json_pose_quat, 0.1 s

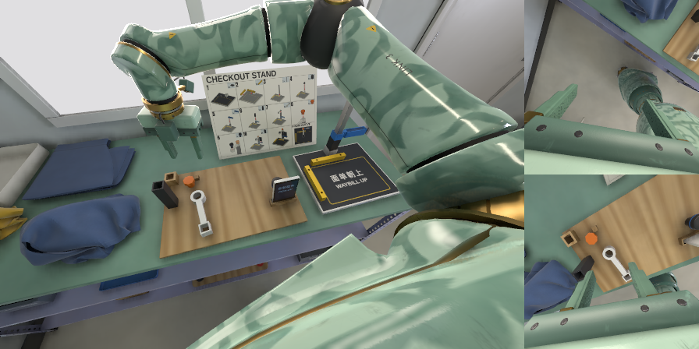R 522 -31 209, 0 3 -100, -50 -86 -3, 56. L 276 366 346, 0 0 -100, 0 -100 0, 110. Base. Head -30 52. Camera 153 -37 529, 53 -31 -79, -51 -86 0
{"right": {"position": [0.522, -0.031, 0.209], "rotation": [0.017, -0.965, 0.260, 0.003], "gripper": 0.056}, "left": {"position": [0.276, 0.366, 0.346], "rotation": [0.001, -1.000, -0.001, 0.000], "gripper": 0.110}, "base": [0.000, 0.000, 0.000], "head": [-0.530, 0.916]}

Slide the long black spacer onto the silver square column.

{"right": {"position": [0.531, 0.021, 0.196], "rotation": [0.011, -0.979, 0.205, 0.001]}, "left": {"rotation": [0.000, -1.000, -0.001, 0.000]}}
